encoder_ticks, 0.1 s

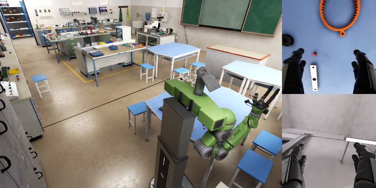R joints 5 -31 78 98 -4 47 -9, 325 -239 763, -9 -8 99, -99 -8 -9, 126, tips 18 -74 147, 18 74 147, -18 74 147, -18 -74 147. L joints 15 -15 53 75 118 151 18, 449 298 84, 0 0 -100, -10 100 0, 126, tips 18 74 147, 18 -74 147, -18 -74 146, -18 74 146. Torso joints 693. Base. Camera -676 -690 1233, 33 79 -51, 92 -39 0
2100,1694,2932,3164,2002,2580,1942,126,18,-74,147,18,74,147,-18,74,147,-18,-74,147,2224,1876,2654,2906,3389,3762,2251,126,18,74,147,18,-74,147,-18,-74,146,-18,74,146,693,0,0,2048

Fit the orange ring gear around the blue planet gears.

2100,1691,2933,3169,2002,2579,1942,126,18,-74,147,18,74,147,-18,74,147,-18,-74,147,2224,1872,2657,2909,3389,3763,2249,126,18,73,147,18,-74,146,-18,-74,146,-18,74,146,693,-3,-1,2055
